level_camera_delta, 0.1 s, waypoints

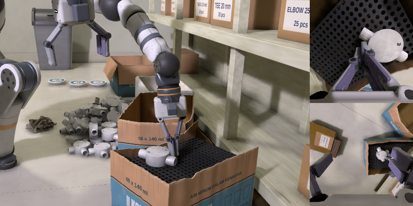R -179 145 817, 4 99 13, 79 -11 60, 120. L 61 391 848, 11 98 -15, -99 11 -4, 0. Camera 584, 1 29 96, 100 -2 0

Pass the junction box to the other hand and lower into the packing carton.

R516519499511528497500 L489490497499500499500
